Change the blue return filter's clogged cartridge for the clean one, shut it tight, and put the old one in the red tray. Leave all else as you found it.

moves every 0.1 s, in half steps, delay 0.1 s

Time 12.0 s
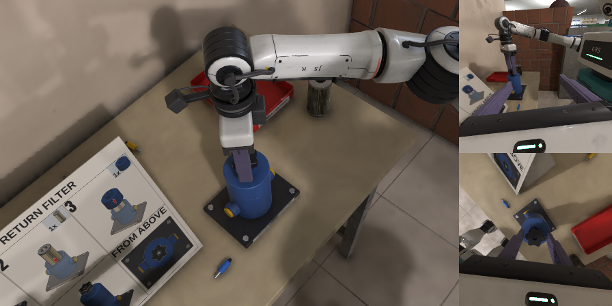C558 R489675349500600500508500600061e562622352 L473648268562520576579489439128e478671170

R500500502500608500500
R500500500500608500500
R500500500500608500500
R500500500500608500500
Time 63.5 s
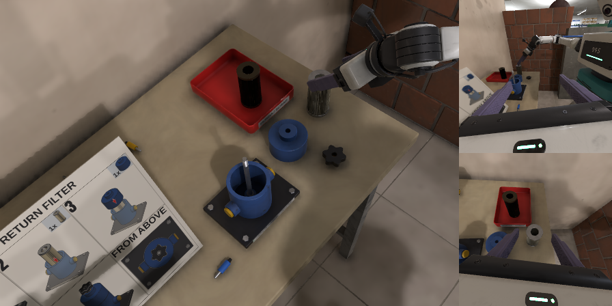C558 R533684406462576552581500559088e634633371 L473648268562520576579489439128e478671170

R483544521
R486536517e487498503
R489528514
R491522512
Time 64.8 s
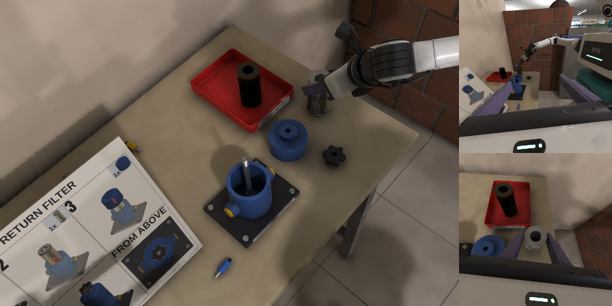C558 R529696412462576552581500559053e628635372 L473648268562520576579489439128e478671170

R500500500500500500490
R500500500500500500490
R500500500500500500490
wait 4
R498480500500498500500
R499458498500496500500
R496440493500494500500
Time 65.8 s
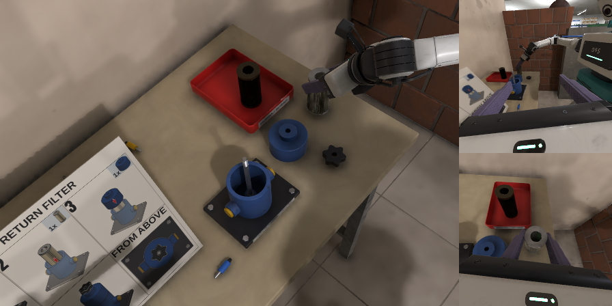C558 R528693412462576552580500559053e629635372 L473648268562520576579489439128e478671170

R489430485500490500500
R475436465500486500500
R462446444500484500500
R453450431500484500500e469470501
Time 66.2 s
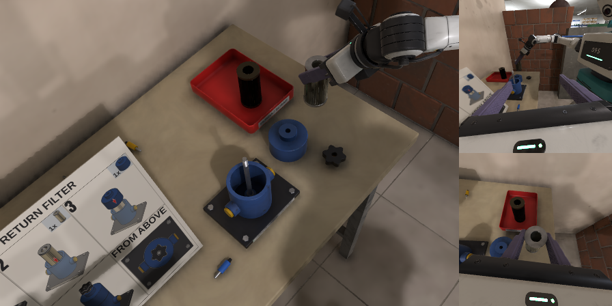C558 R524679406457576548575500566053e629632372 L473648268562520576579489439128e477671170

R450450426500486500500
R448450426500484500500
R450450426500484500500
R450450426500484502500
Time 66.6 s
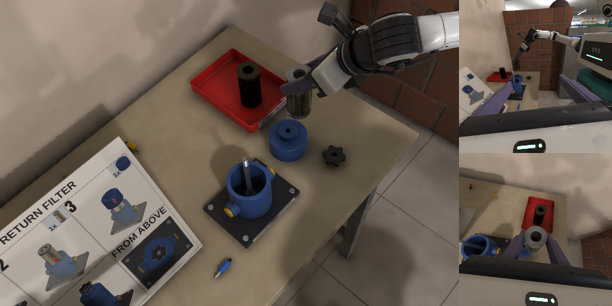C558 R513668390452576543566500575053e621625372 L473648268562520576579489439128e478671170

R448450424500484502500e455464491
R448450424500484500500
R450448426500484500500
R450450426500484500500
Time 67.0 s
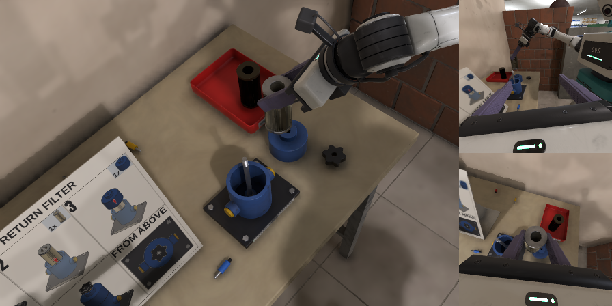C558 R501657373447576537557500582053e610618370 L473648268562520576579489439128e478671170

R450450426500484502500
R451452427500484502500
R454456432500484500500e455468475
R465472449500488500500e468476480
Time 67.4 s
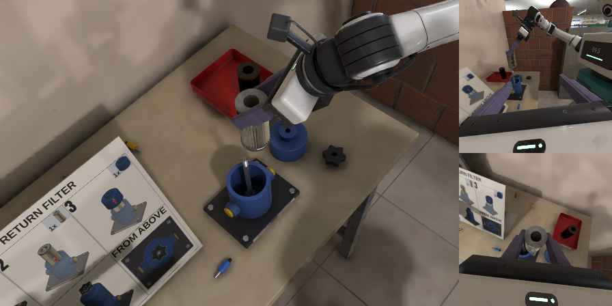C558 R490646357443576530546500589053e598611366 L473648268562520576579489439128e478671170

R479490468500490502500
R489514485500492502500
R497530495500494500500
R500522500
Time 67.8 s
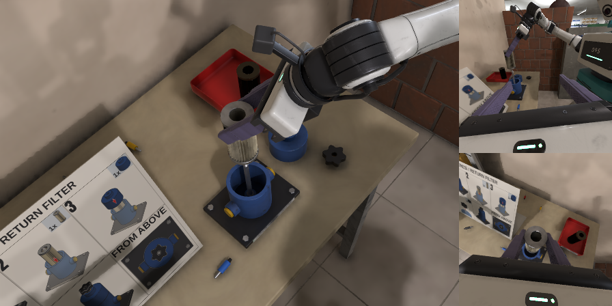C558 R486646351441576526540500592053e593609364 L473648268562520576579489439128e478671170

hold
hold
hold
R500518498
R499538498
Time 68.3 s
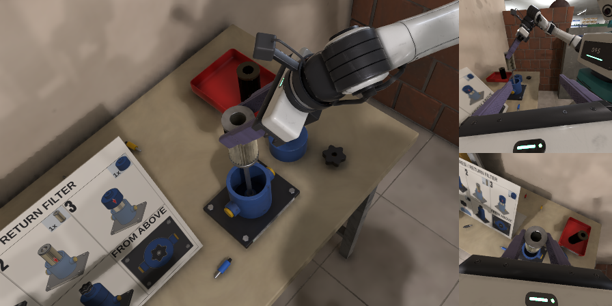C558 R486648351441576525539500592053e593610365 L473648268562520576579489439128e478671170

R498558500
R500570500
R500576500e502524511
R500576500
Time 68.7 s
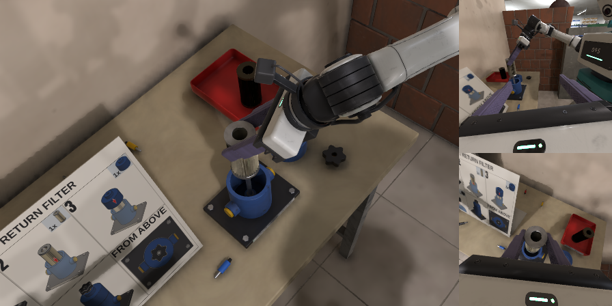C558 R486660350441576525539500592053e593615367 L473648268562520576579489439128e478671170

R502576499
R502574499
R500564500
R500552500
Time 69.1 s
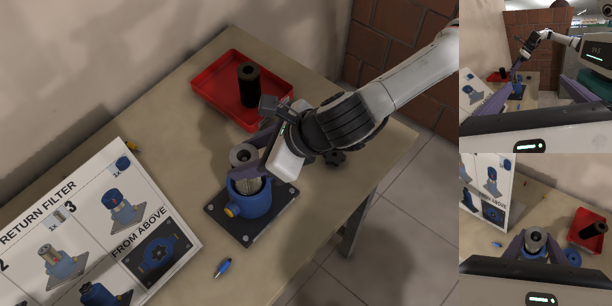C558 R486679350440576525539500592053e592623369 L473648268562520576579489439128e478671170

R500538500
R500528500
R500522500e496502499
R500520498
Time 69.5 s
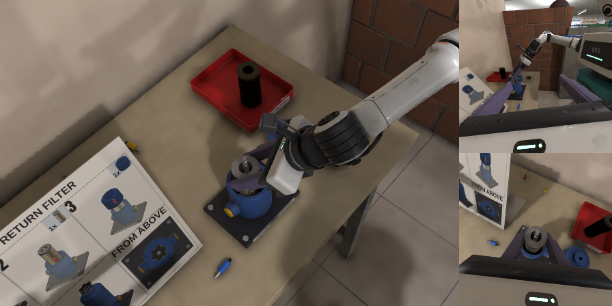C558 R486687351440576525539500592053e591626369 L473648268562520576579489439128e478671170

R500510500
hold
hold
R500500500500500500500
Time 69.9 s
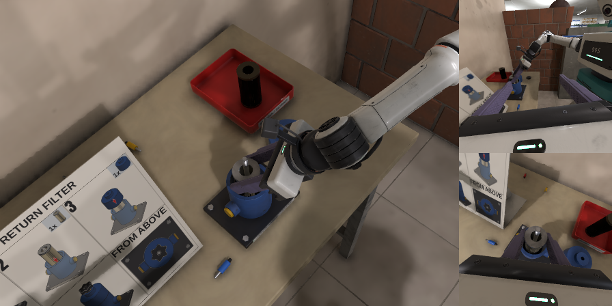C558 R486689350440576526539500592053e591626369 L473648268562520576579489439128e478671170

hold
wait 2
R500502500500500500523
hold
hold
